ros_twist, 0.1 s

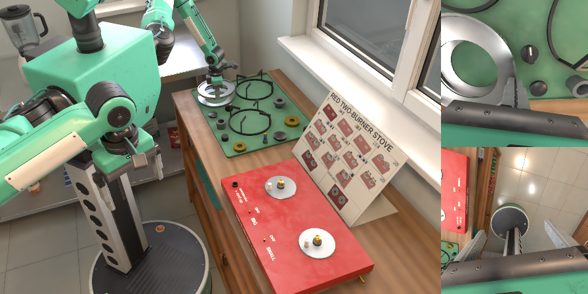R 422 -299 482, -1 0 -100, -30 -95 0, 110. L 72 621 70, 0 0 -100, 58 -82 0, 3. Base. Camera 876 -676 1055, -40 65 -65, 87 49 -6

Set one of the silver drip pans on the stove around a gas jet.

right_twist: {linear: {x: -0.005, y: -0.003, z: 0.001}, angular: {x: 0.00, y: 0.00, z: 0.00}}
right_gripper: {position: 0.110}
left_twist: {linear: {x: 0.120, y: -0.077, z: 0.130}, angular: {x: 0.00, y: 0.00, z: 0.00}}
left_gripper: {position: 0.000}
cmd_vel: {linear: {x: 0.000, y: 0.000}, angular: {z: 0.00}}
